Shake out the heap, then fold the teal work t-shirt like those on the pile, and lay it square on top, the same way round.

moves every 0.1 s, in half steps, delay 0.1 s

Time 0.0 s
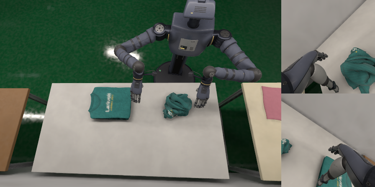C570 R484758344500600500482500402096t515488623i521606624m504606625r487607622l472604602e446747426 L582762337500600500518500598096t515512623i521394624m504394625r487393622l472396602e665735366

hold
R502500501
R507502499500500496500
R516506495500500488500
R528508495501502482500e500502500
R541512493501504473500
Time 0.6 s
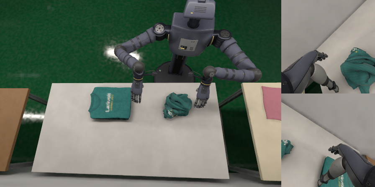C570 R486759344506600500482501402096t515488623i521606624m504606625r487607622l472604602e446748426 L582762337500600500518500598096t515512623i521394624m504394625r487393622l472396602e665734366

R551512492502504464500e500500500
R559512492504506456500e500502500
R568508493508510449500e502504497
R577506493512512442500e503506495
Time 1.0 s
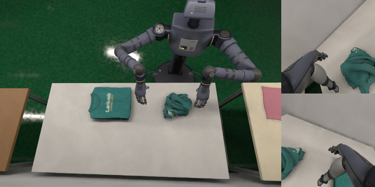C570 R499761342534594502479510403096t515488623i521606624m504606625r487607622l472604602e447749425 L582763337500600500518500598096t515512623i521394624m504394625r487393622l472396602e665735366

R582500493517516434500e502506497
R584492494521520427500e505512496
R582482493527524419500e504512497
R578472489537528413500e505512496
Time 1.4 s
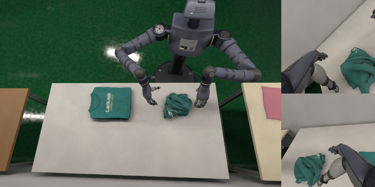C570 R522759341581558506479539411096t515488623i521606624m504606625r487607622l472604602e447751424 L582762337500600500518500598096t515512623i521394624m504394625r487393622l472396602e665735366

R567464483547534409500e506512494
R553458475553536406500e505512496
R537458466560538401500e504512497
R523456455569538399500e506512494
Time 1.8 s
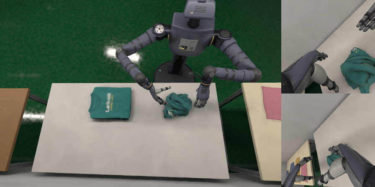C570 R534749336600500494496575434096t515488623i521606624m504606625r487607622l472604602e449753423 L582763337500600500518500598096t515512623i521394624m504394625r487393622l472396602e665735366

R510458446576538398500e508512491
R501468441578536397500e511512485
R496480438580532398500e513510482
R492492436581528401500e515506477
